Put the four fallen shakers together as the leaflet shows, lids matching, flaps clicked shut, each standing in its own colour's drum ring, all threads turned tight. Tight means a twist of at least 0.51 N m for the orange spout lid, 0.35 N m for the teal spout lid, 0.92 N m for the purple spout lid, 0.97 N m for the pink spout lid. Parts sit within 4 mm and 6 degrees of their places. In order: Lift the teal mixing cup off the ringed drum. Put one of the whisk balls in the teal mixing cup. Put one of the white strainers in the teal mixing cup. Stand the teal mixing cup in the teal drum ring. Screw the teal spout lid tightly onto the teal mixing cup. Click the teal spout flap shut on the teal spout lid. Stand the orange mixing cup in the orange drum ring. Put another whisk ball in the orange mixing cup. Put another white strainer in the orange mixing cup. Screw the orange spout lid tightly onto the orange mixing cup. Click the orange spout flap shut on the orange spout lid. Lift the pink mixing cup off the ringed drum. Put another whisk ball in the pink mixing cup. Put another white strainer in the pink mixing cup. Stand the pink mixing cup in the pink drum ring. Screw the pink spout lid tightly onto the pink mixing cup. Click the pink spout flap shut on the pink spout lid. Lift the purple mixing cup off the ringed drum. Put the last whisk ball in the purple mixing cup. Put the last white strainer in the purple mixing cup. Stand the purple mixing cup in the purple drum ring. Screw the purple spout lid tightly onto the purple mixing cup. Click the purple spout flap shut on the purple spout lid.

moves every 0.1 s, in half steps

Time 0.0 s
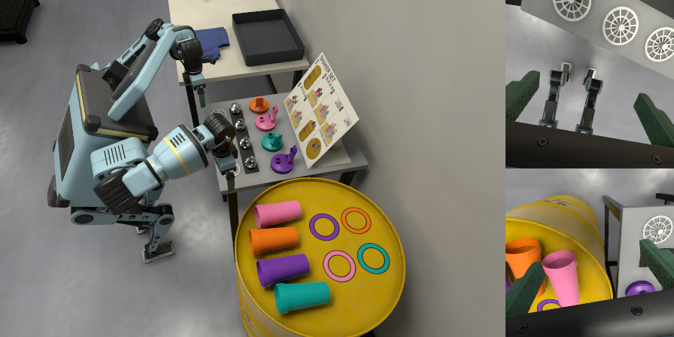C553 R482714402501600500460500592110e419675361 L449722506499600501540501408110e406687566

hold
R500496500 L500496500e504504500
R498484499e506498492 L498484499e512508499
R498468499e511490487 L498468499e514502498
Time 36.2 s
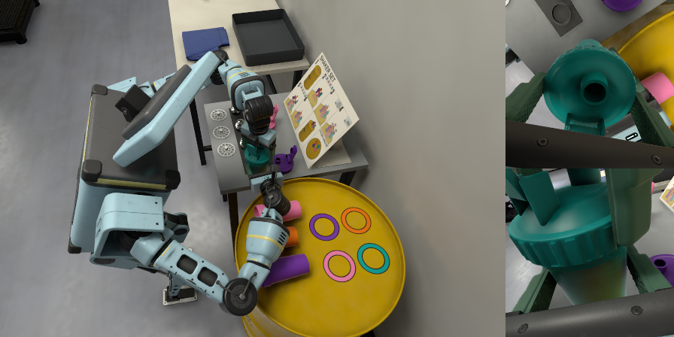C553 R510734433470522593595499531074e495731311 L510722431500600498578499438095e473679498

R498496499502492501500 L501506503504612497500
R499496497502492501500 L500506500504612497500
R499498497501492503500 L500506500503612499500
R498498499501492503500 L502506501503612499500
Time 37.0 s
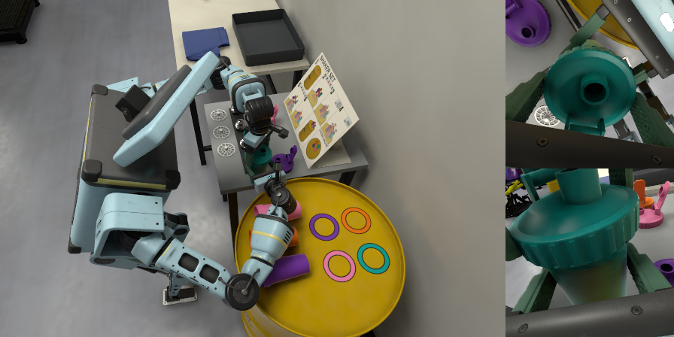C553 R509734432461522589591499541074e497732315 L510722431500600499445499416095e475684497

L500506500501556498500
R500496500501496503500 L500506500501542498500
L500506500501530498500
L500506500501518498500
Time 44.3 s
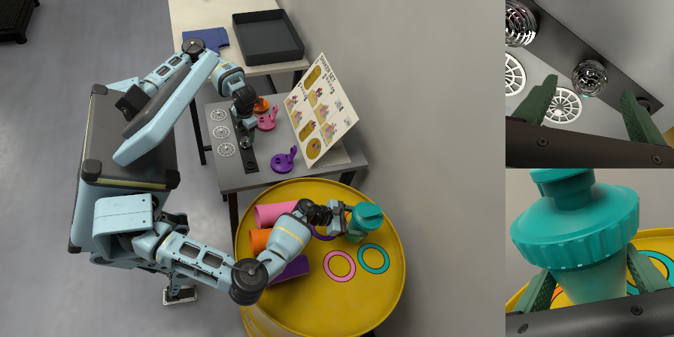C553 R602740372597525496495505400074e503711315 L496752480500600500561500421072e446691537

R551500429
R550502425
R547502432
R535502446498500499500
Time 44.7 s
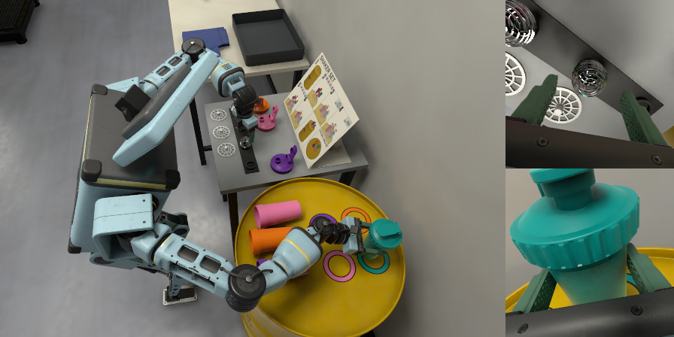C553 R612741357597525496495505400074e501711311 L496752480500600500561500421072e446691537

R526502461496500498500
R512504479495500496500
R503504495495500496500
R499506502496500498500
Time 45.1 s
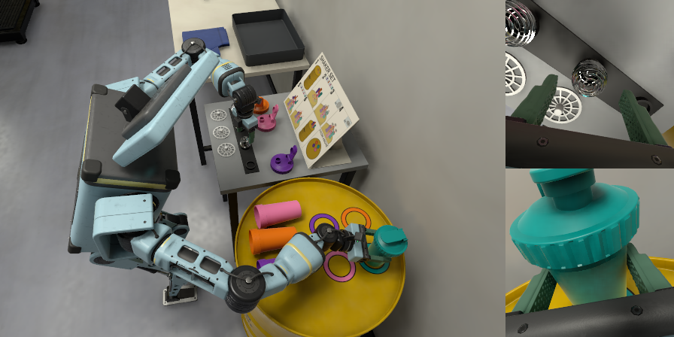C553 R615742353597523496495502400074e501712310 L496752480500600500561500421072e446691537

R498506504496500498500
hold
R499504502498500499510
R500502500500500500506
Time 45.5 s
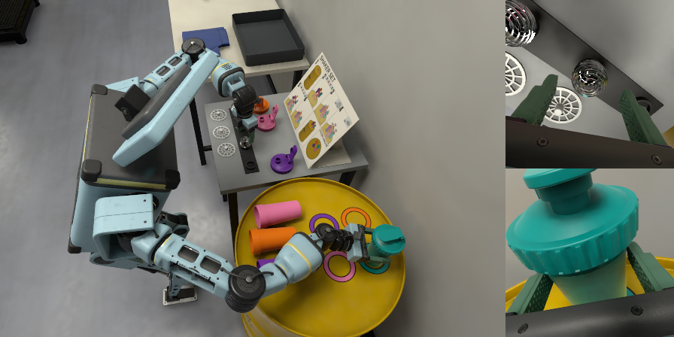C553 R614743353598522495495500400084e501712311 L496752480500600500561500421072e446691537

R496502500500500500524
R473494500e491490478
R443488503e481484457
R410480507500492500500e466482434
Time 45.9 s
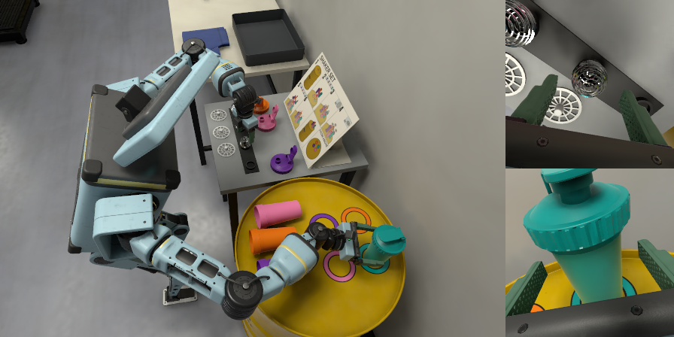C553 R606741354598522496496500400106e499711306 L497752480500600500561500421072e446691537

R391476513500482500474
R408476519500458500500
R432484525500436500500
R443488525500426500500
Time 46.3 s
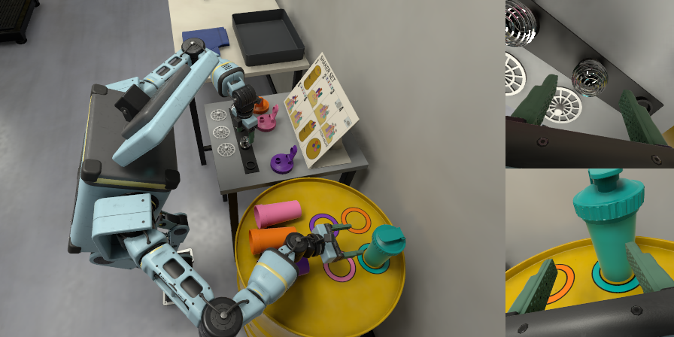C553 R588737358593521530530500405080e487707289 L496752480500600500561500421072e446691537

R446490525498424504500 L500500500
R446490523497424505500
R449490522495430506500
R454496516488440512500e502452501
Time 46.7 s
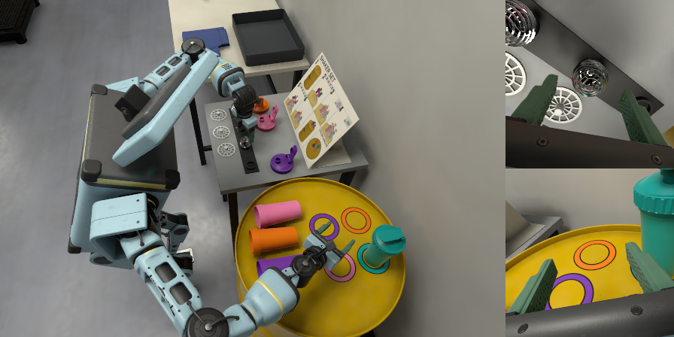C553 R577735363565527571574499433080e479702282 L496752480500600500561500421072e446691537

R459498511481450515500
R461502507477454515500
R456500507473450514500
R445502508464436514500
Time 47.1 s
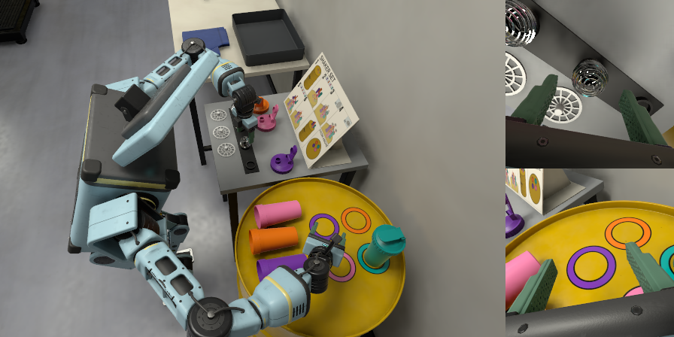C553 R567735365532547583594498465080e482692285 L496752480500600500561500421072e446691537

R432502507455422514500
R428502502448412506500e551450569
R425502499446408496500e546456569
R428502498448408488500e538466563
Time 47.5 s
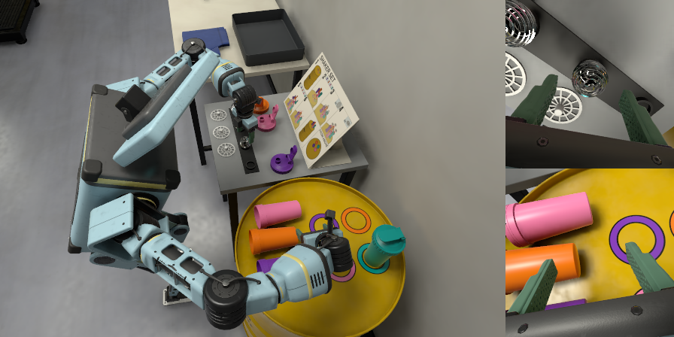C553 R551736365482576562596499529080e491683297 L496752480500600500561500421072e446691537

R431504495450408480500e525464553
R436504495454408471500e512458539
R440506495460406463500e502470519
R445506498468406457500
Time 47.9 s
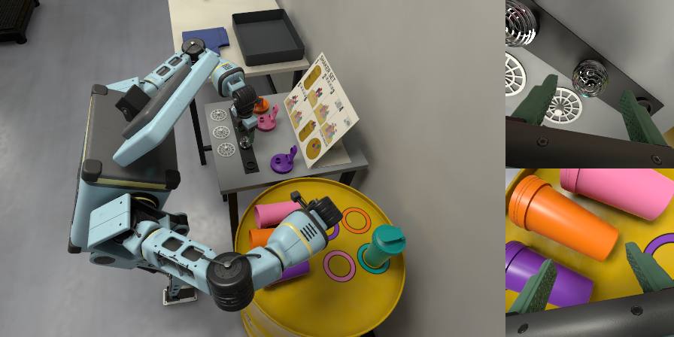C553 R538737364476596517555499584080e494676304 L496752480500600500561500421072e446691537

R449504499476408453500
R449506504485410448500
R447512508493414450500e473512455
R447524512498436463500
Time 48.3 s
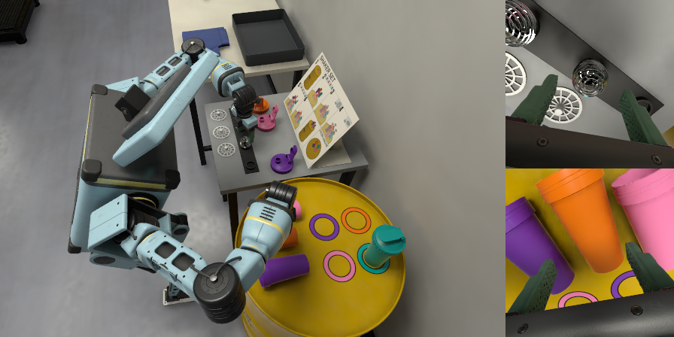C553 R527739366509600501493500600080e489674298 L496752480500600500561500421072e446691537

R453534510502462479500
R471526506502484492500
hold
hold
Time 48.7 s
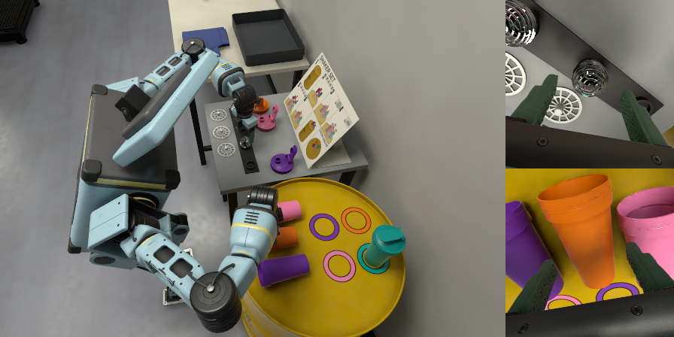C553 R522744367515599503482500598080e487677294 L496752480500600500561500421072e446691537

R500500500
hold
hold
R513506502500498500500 L500508500
R523514503 L500516500
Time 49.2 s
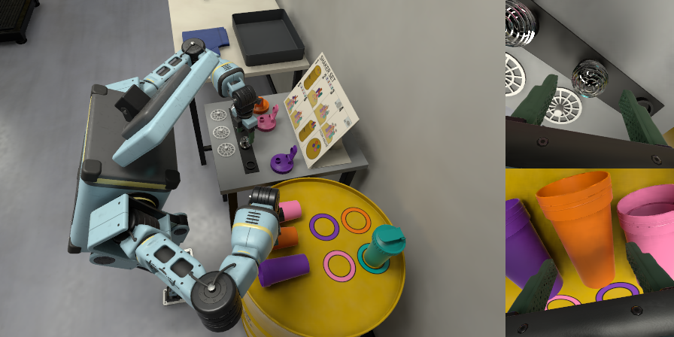C553 R523745367515599503481500598080e487677294 L496753480500600500561500421072e446692537

R521526502 L500522500
R511534501 L499522497
R506536501 L499520497
R504536500 L500520500
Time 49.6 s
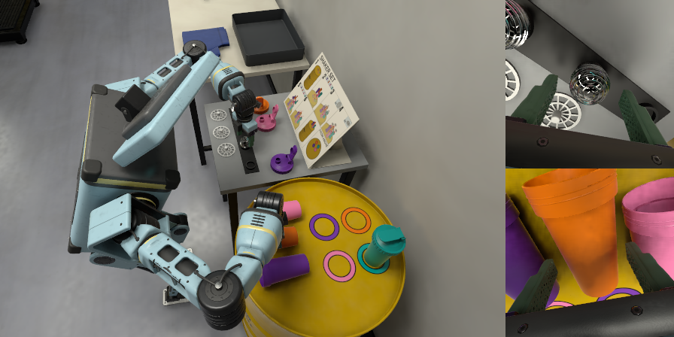C553 R526752367515599503481500598080e489680296 L496758480500600500561500421072e446694537

R505536503 L500522500
R505538503e509508509 L500522500
R504536500 L500520500
R504532500500500500460 L500518500500500500460
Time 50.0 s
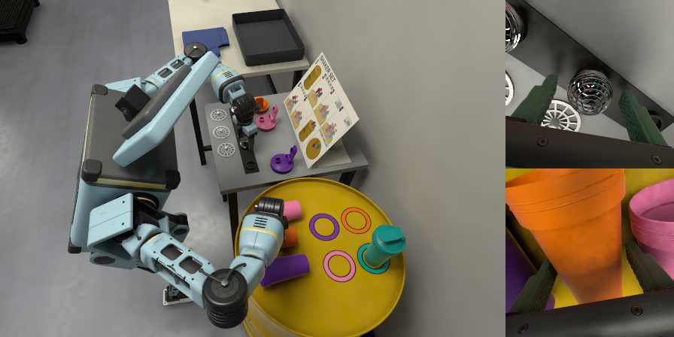C553 R527760367514599503481500598080e491683297 L496762480500600500561500421072e446696537

R502520501500500500460 L500510500500500500460
R502508501500500500460 L500504500500500500460
R500502500500500500490 L500500500500500500460
R500498500500500500490 L500496500500500500490
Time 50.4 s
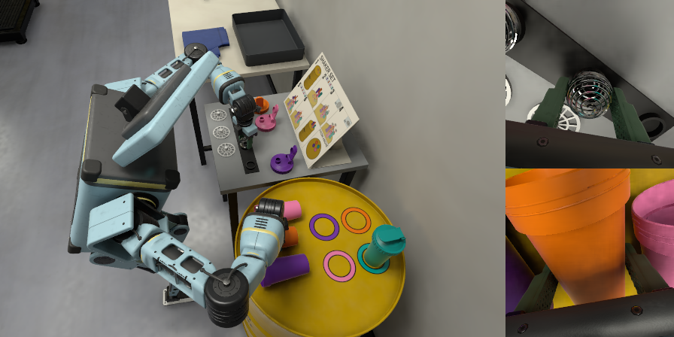C553 R527761367514599502481500598071e492684298 L496763480500600500561500421048e447697537

R496474498500500500490 L501474498500500500490
R492440498502502501500 L501444494502504496490
R487402498504506506500e478460487 L505420476509516487500
R485380504507514512500 L510408458516530477500
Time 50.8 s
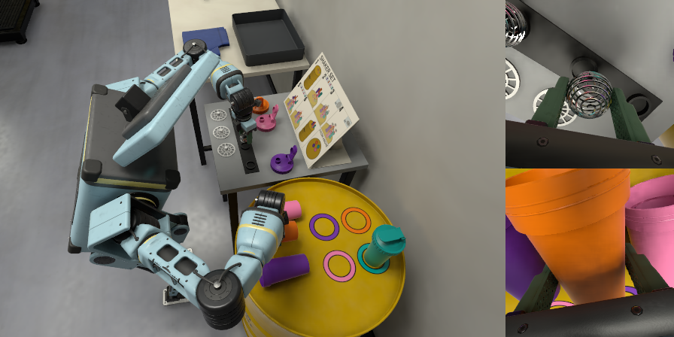C553 R525746367512599504484498599071e489679296 L497750476507600504554500416048e447692536

R491382527512524521500 L514406444520540468500
R502402555516530530500 L516408436519546461500
R516440595517532533500e539474570 L519412429516546459500e518446469
R525478626521534530500e552488593 L521414426511546459500e515448469
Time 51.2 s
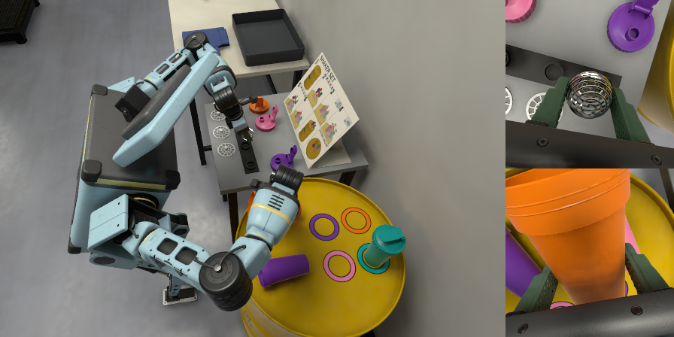C553 R527728382493598516508485599071e492672303 L501730462538592509523500403048e452680529

R530500639522534528500e554510598 L521414421508548457500
R530506639524534528500e547520595 L523416418504548455500
R530512638527534527500e542530592 L530422412500546455500
R531512636527534522500 L539432412494546457500
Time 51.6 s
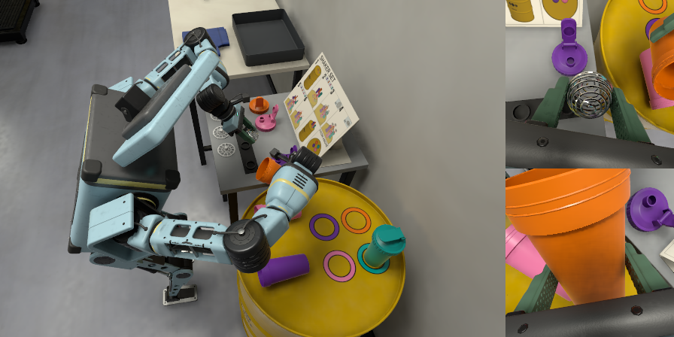C553 R533730412479591536537473589071e503675325 L507713444566574492488500401048e455672524

R530514620523530520500 L545466431493540463500
R525512595521524517500 L545500458494530472500
R514508554513514509500 L529510481495516484500
R505502518 L512506495
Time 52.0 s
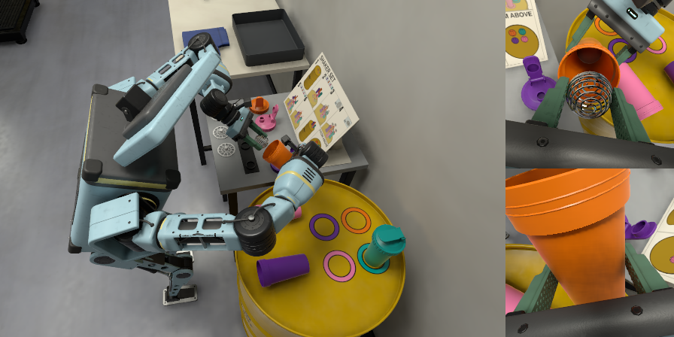C553 R538732429476583550552467579071e507683337 L514711435575562476470500405048e457677523

R500498500501502498500
hold
hold
hold
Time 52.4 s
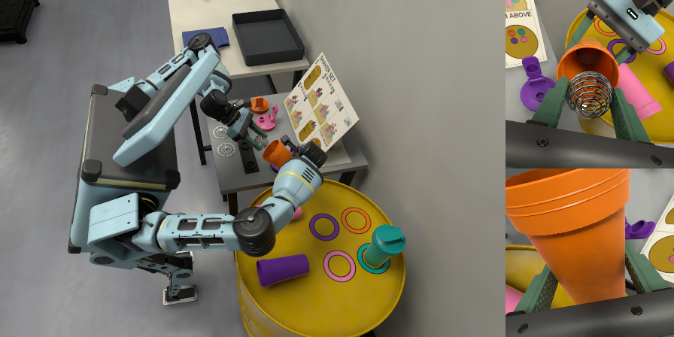C553 R537731429477583550552467579071e507683337 L514711435575562476470500405048e457677523

hold
R500500500 L515514496
L530526493
L536530491
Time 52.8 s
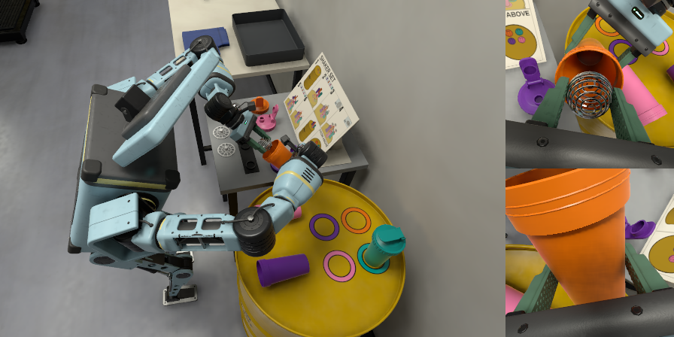C553 R538731429477583550552467579071e507683337 L519715434575562477470500404048e459679522

L533528492
L528524494
L523518494501500498510
L513512495500500500507
